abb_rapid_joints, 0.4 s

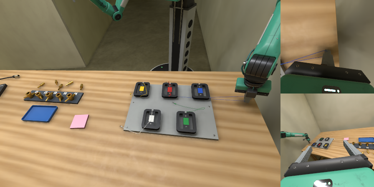R joints 25 29 8 114 -85 77 -26, 574 -231 405, 40 90 -16, 90 -42 -15, 110. L joints 45 80 -75 75 -97 69 15, 412 723 23, -18 11 -98, -30 94 16, 0. Torso joints 716. Camera 1005 723 586, -40 -55 -74, -71 70 -13
T_ROB_R: MoveAbsJ [25.1,28.6,7.5,114.1,-85.3,77.3,-26.1], vmax, fine, tool0;
T_ROB_R: g_MoveTo 110.0;
T_ROB_L: MoveAbsJ [44.7,80.4,-75.4,74.7,-96.9,68.7,14.6], vmax, fine, tool0;
T_ROB_L: g_MoveTo 0.0;
Set_torso [716.0];

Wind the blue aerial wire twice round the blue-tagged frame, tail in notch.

T_ROB_R: MoveAbsJ [25.1,28.6,7.5,114.1,-85.3,77.3,-26.0], vmax, fine, tool0;
T_ROB_L: MoveAbsJ [40.9,86.1,-76.7,90.4,-97.2,68.8,49.4], vmax, fine, tool0;
T_ROB_L: g_MoveTo 0.2;
